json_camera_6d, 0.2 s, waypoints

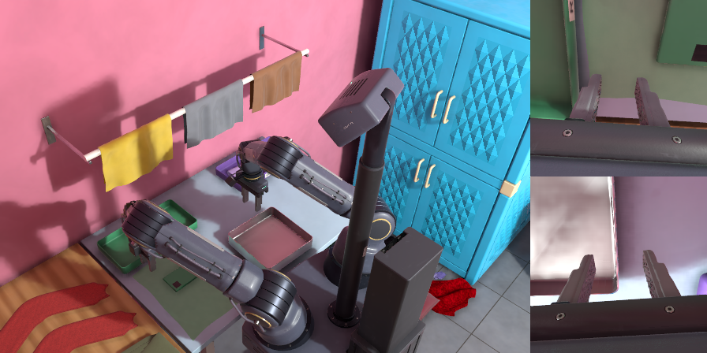R -45 91 1807, -2 76 65, -70 -47 53, 50. L -367 273 1671, -2 76 65, 70 47 -53, 36. Base. Camera 1351, 2 -76 -65
{"right": {"position": [-0.045, 0.091, 1.807], "rotation": [-0.710, 0.446, -0.545, -0.704, -0.468, 0.534], "gripper": 0.050}, "left": {"position": [-0.367, 0.273, 1.671], "rotation": [0.713, -0.446, 0.541, 0.701, 0.471, -0.535], "gripper": 0.036}, "base": [0.000, 0.000, 0.000]}

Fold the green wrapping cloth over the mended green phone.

{"right": {"position": [-0.057, 0.095, 1.803], "rotation": [-0.710, 0.446, -0.545, -0.704, -0.468, 0.534], "gripper": 0.047}, "left": {"position": [-0.367, 0.273, 1.671], "rotation": [0.713, -0.446, 0.541, 0.701, 0.471, -0.535], "gripper": 0.036}, "base": [0.000, 0.000, 0.000]}
